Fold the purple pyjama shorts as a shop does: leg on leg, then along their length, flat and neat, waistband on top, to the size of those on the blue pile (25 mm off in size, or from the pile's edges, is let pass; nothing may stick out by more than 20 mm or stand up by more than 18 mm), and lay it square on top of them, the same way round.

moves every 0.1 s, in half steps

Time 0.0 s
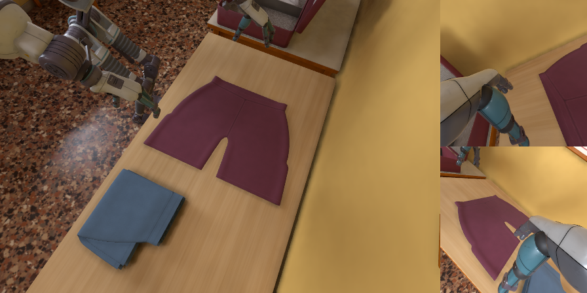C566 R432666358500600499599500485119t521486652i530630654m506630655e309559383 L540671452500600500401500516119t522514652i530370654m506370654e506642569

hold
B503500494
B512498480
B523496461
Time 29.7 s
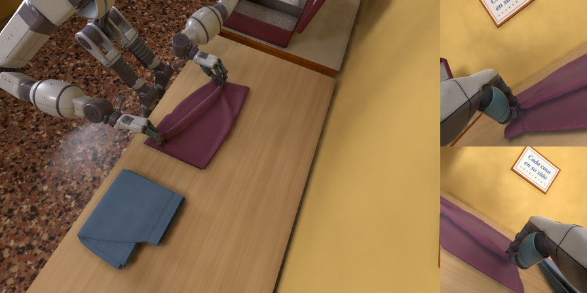C566 R443715351559577474570436469000t522546654i531564655m511562655e284682406 L510716435558577473430564532000t523457654i530438655m510440654e526679552

R486506503 L489500506e501500494
R488504503 L490500504
R490504502 L491500505
R490502502 L494500504
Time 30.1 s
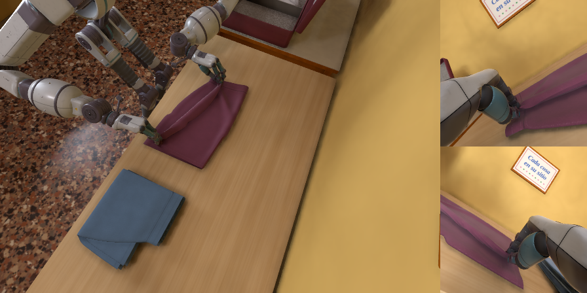C566 R441716352559577474570436469000t522546654i531564655m511562655e282681408 L508716436558577473430564532000t523457654i530438655m510440654e526680552

R493502501 L495500502
R495502502 L497500503
L497500501
R498500499
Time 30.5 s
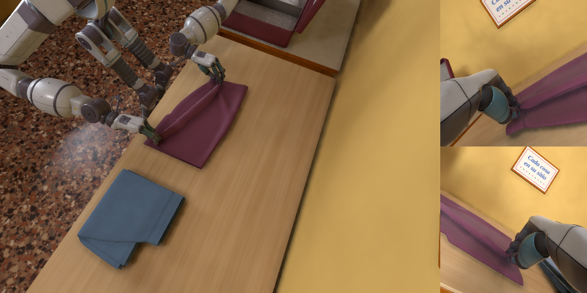C566 R440716352559577474570436469000t522545654i531564655m511562655e281681409 L507716437558577473430564532000t523457654i530438655m510440654e526680552

hold
hold
hold
R502496501t504538483i497475488m496488493 L503496499t503462483i498524488m497510494
R503494499t501520492i499494497m496500497 L503492499t501480492i500503498m497498498
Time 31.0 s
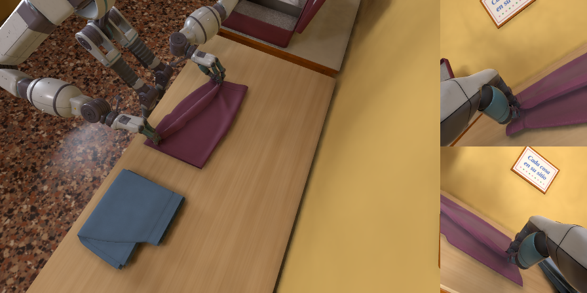C566 R440715352559577474570436469000t522546654i531564655m508561654e281680408 L508716437559577473430564532000t522456654i530437655m506441653e526680552

R503490497t500493498i499515500m496519500 L504490500t499506499i500482502m498484501
R503492497t499479500i499523501m498533503 L503492499t499520500i499474500m500470502
R504492500t499475500i499526499m499528501 L503492497t499525501i499475499m500473501
R504494500t499482501i499517499m499514500 L503494497t499517500m500482500
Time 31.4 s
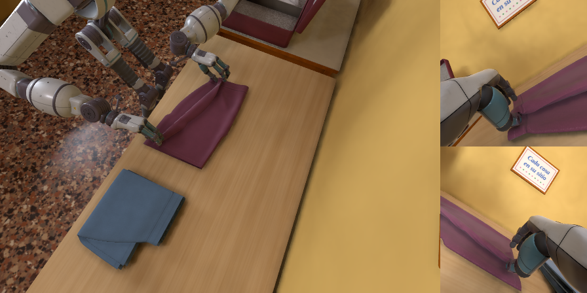C566 R441714352559577474570436469042t521527653i530588655m506591655e282680407 L508714436559577473430564532041t521473653i530411655m506412654e526679552

R503494499t500495500i500506499m500502499 L505496498t500505500i500495499m500494500
R503496497 L504498500
R503496497 L503496499
R503496497 L503496499
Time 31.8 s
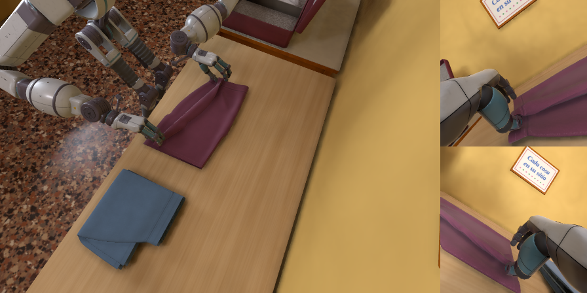C566 R442713351559577474570436469045t522525653i530591655m506591655e282680406 L509713436558577474430564532046t521475653i530409654m506409654e526679552

R503496499 L503494497e504490495
R504496500 L505494498
R505496498 L505494498
R503496497 L504498500
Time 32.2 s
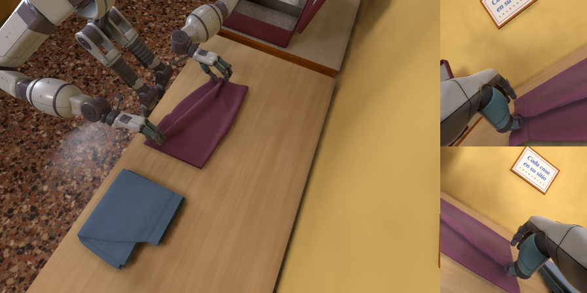C566 R443712351559577474570436469045t522525653i530591655m506591655e283680405 L510713436558577474430564532046t521475653i530409654m506409654e527677552

R503496497 L503496499
R503496499 L503496499
hold
hold
hold
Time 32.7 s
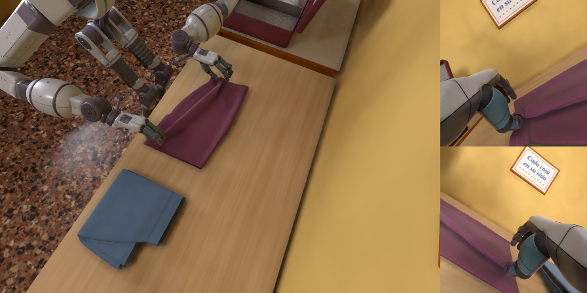C566 R443711351559577474570436469045t522525653i530591655m506591655e283680404 L510712435559577473430564532046t521475653i530409654m506409654e527677552

R497492501501502503500t500498500i500502500m500502500 L497492501501500503500t500502500i500497500m500497500
R495484502502502505500t500494500i500506500m500506500e493468480 L497484503503500508500t500506500i500494500m500494500
R493474501504500510500t500491500i500509500m500509500e490444461 L495474502506500511500t500509500i500491500m500491500
R492470503506498516500t500489500i500510500m500511500 L492468503507500514500t500511500i500490500m500489500
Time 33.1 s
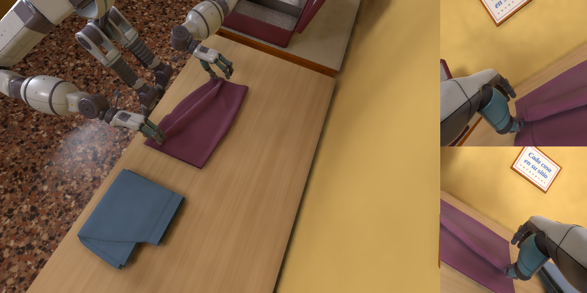C566 R442708351555580476573440468058t521519654i530598655m506598655e282674401 L509708436554580476427559533059t521482653i530402654m506402654e528676552

R492468503508500521500t500489500i500511500m500511500 L490468502507500518500t500512500i500489500m500489500
R496472505510500522500t500489500i500511500m500511500 L490472502510500524500t500512500i500489500m500489500e506488496
R500482504510500524500t500491500i500509500m500509500 L493484501511500524500i500492500m500492500e507488494
R505492504511500524500 L493492497511500524500i500495500e503494493
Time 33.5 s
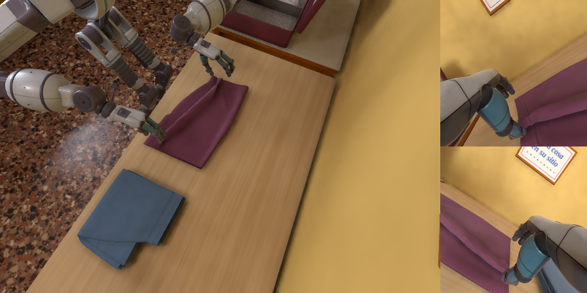C566 R440704352542589482581454464084t521506654i530610655m506610655e282657388 L507704437541589481419545537084t521494653i530390655m506390654e529674552

R508496506511500524500 L493496495511500524500e499498491
R510498507511500524500 L492496492511500524500t500501500e500500489
R509498508510500524500 L493498491510500524500e499500487
R511498509509500525500 L494498489510500524500e497502486
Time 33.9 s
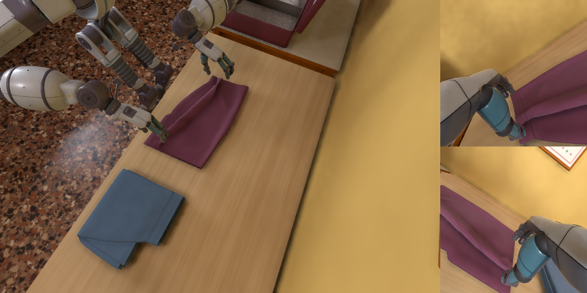C566 R441704354527596489587471461086t521505654i530611655m506612655e288645375 L505704435525596488413528540087t521496653i530388655m506389654e529674550

R512498512511500526500 L493498486511500524500e499502482
R514498513511500524500 L492498483511500524500e499502478
R517500511511500524500 L493500480511500524500e498502475
R519500512511500524500 L494500478510500524500e498502475
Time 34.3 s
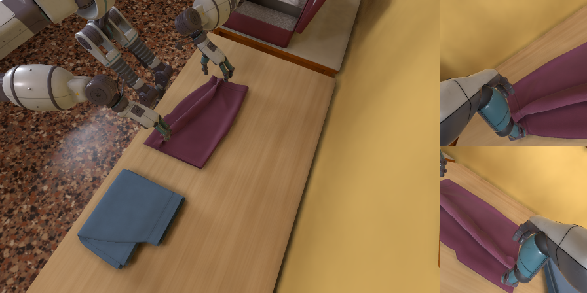C566 R444704357510599496591490460086t521505654i530611655m506612655e298638364 L503704432509600496409509541087t521496653i530388655m506389654e529674545

R520500515511500524500 L492500477510500524500
R523498516510500524500 L493500475510500524500
R525498517510500524500 L495498472511500524500e503484467
R528500516511500524500 L494500469511500524500e513462464
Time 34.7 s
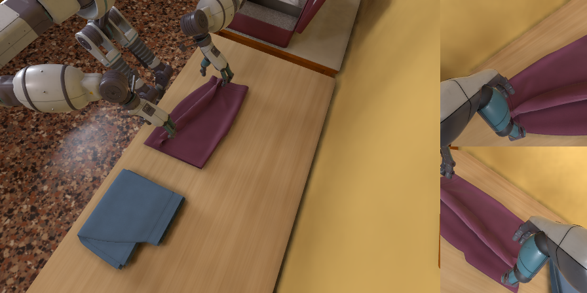C566 R447704361493600504591508459086t521505654i530611655m506612655e311633353 L500704427492600504409491541087t521496653i530388655m506389654e528674539

R531500515511500524500 L494500467510500524500e517450464
R534502517511500524500 L495500465510500524500e515456465
R536500517510500524500 L496498464510500524500e507468464
R533502519508500521500 L495498465508500521500e504472465
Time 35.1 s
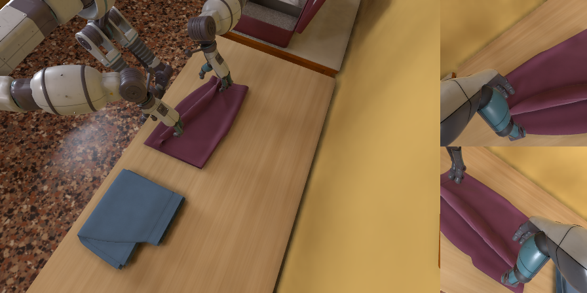C566 R453704364477597511588526461086t521505654i530611655m506612655e329628343 L499704420476596511412473540087t521496653i530388655m506389654e531665532

R531502515507500518500 L495502470507500518500e504474471
R525502513506500516500 L498500475505500513500e504476476
R521500511506500511500 L500500480504500510500e502486481
R516500509503500508500 L497500486503500508500e499496487
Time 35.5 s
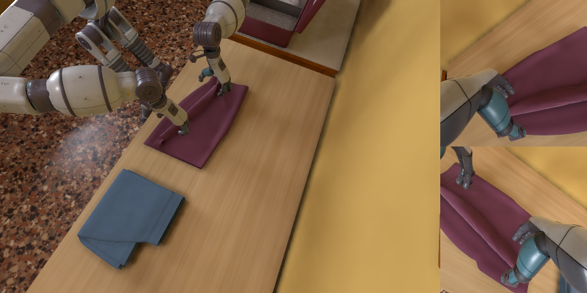C566 R458704367467593515585536462086t521505654i530611655m506612655e342623338 L498705416467593516415464538087t521496653i530388655m506389654e532661526

L499500491
L500498496499500502500
L500500500
R500500500
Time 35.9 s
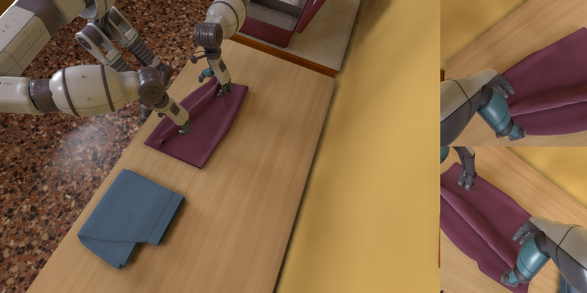C566 R458704367466593515585537462086t521505654i530611655m506612655e344623337 L497704415466593516416462538087t521496653i530388655m506389654e531661525

hold
hold
hold
L502500501
R499500497
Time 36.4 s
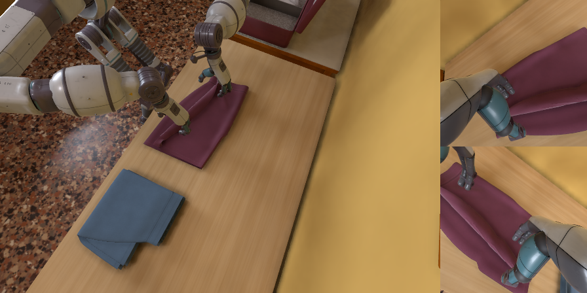C566 R458704367466593515585537462086t521505654i530611655m506612655e344623337 L498704415466593516416462538087t521496653i530388655m506389654e531661525

hold
hold
hold
R500506500 L500504500
R500512500 L500510500
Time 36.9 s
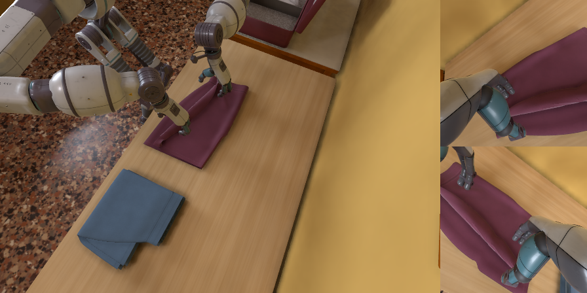C566 R458704367466593515585537462086t521505654i530611655m506612655e344623337 L498704415466593516416462538087t521496653i530388655m506389654e531661525

R499518502 L498516499
R499520502 L497520501
R499524502 L495524502
R497524501 L494524504
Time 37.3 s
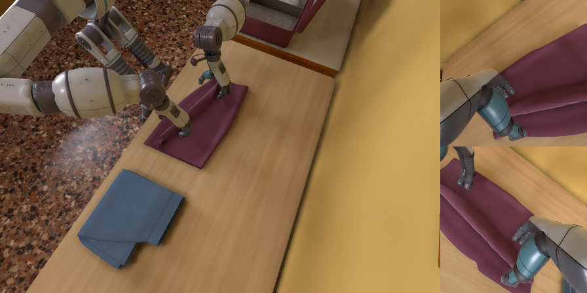C566 R458708367466593515585537462086t521505654i530611655m506612655e345623337 L497708415466593516416462538087t521496653i530388655m506389654e531663526

R495522502 L492522503
R492516503 L491516505
R489512506 L487510505
R483508508 L482506507
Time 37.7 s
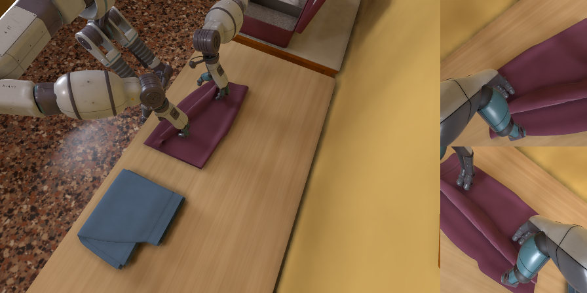C566 R457712368466593515585537462086t521505654i530611655m506612655e344624337 L495712416466593516416462538087t521496653i530388655m506389654e530665527

R479504508 L478504510
R476502510 L477502512e499500502
R476500510 L477500512e500498500
R476500510 L478500510
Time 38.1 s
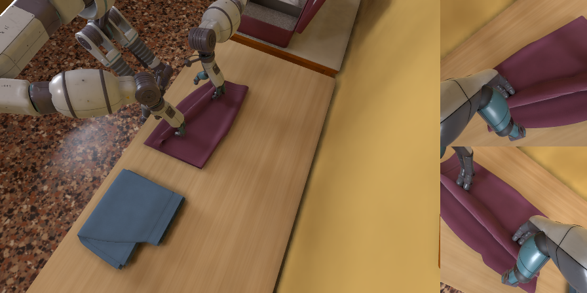C566 R452712370466593515585537462086t521505654i530611655m506612655e340625339 L491712418466593515416463538087t521496653i530388655m506389654e530666527

R477500508502500501500 L478502510
R478500510 L478500510
R476500510 L477500512
R476500510 L477500512
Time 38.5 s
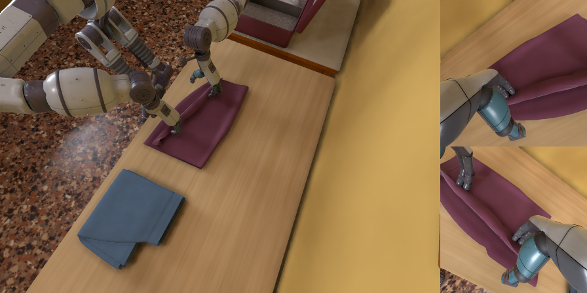C566 R448713372466593516585537462086t521505654i530611655m506612655e335626340 L486712421466593515416462538087t521496653i530388655m506389654e529667527

R477500508 L477500512e503492499
R477500508 L478500510e507480499
R477500508 L480498511e510474498
R477500508 L480500511e509478499
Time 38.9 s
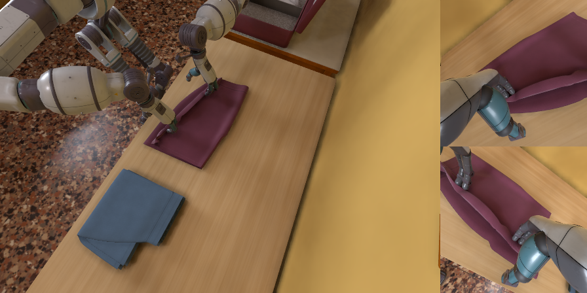C566 R443712373466593516585537462087t521505654i530611655m506612655e330628343 L482712423466593516416463538087t521496653i530388655m506389654e531665527

R480500507 L483500508e506486501
R485500505 L486500507
R490502504 L491500507
R493502501 L494500504
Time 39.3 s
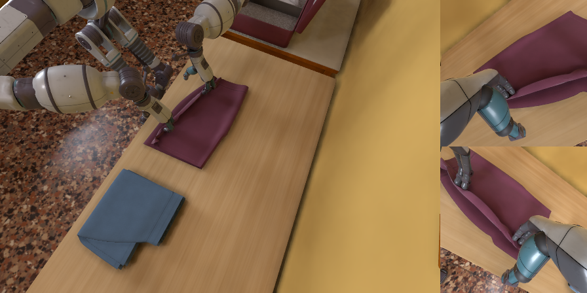C566 R440712374466593516585537462087t521505654i530612655m506612655e326629344 L479712425466593516416463538087t521496653i530388655m506389654e531663527

R496500500 L497500503
hold
hold
hold
R497500501 L497500501
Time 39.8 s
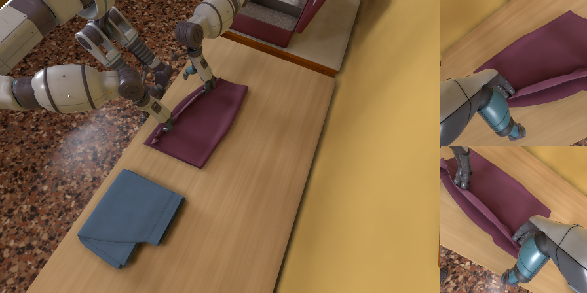C566 R439712374466593516585537462087t521505654i530612655m506612655e325629345 L479712425466593516416462538087t521496653i530388655m506389654e531663528

R493500501 L493500501
R488500503i499500500 L488500503
R485500505i499500499 L485500505
R482500506 L482500507e502492496
